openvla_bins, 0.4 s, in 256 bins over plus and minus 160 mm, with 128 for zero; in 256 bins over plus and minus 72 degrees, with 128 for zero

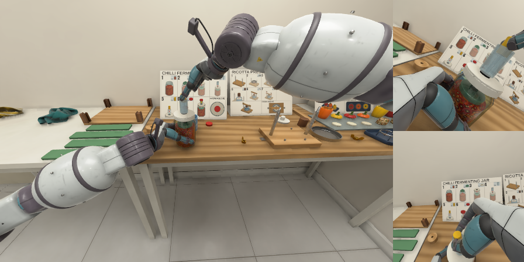R -45 -139 500, -61 62 50, 14 -53 83, 7, tips 22 39 153, 24 78 155, 9 55 79. L -57 17 601, 77 17 62, 49 46 -74, 89, tips 21 0 155, 29 -109 155, 6 -110 155. Camera 380, 0 -85 -53

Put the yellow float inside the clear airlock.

130 119 117 128 128 128 23 128 125 128 128 132 128 128 128 128 128 128 128 128 128 128 160 128 128 128 128 128 128 128 128 128
